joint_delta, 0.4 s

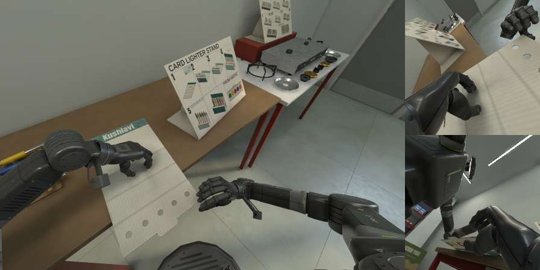R joints 32 44 -71 89 2 83 46, 276 -65 5, -23 97 0, 0 0 100, 38, tips 15 21 125, 21 73 125, 4 73 125, -12 74 122, -27 76 109. L joints 53 48 -49 120 67 -70 0, 433 123 17, 1 1 -100, -53 85 0, 37, tips 14 -21 125, 23 -72 126, 6 -73 125, -10 -40 66, -22 -39 60. Torso joints 207. Base. Camera 137 -18 490, 64 -16 -75, -21 -98 3

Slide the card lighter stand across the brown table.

R500501500501500499500500t500500500i500500500m500500500r500499500l500500500 L496499495499505499494502t505501500i501499500m500500500r500499500l500500500 B500500500
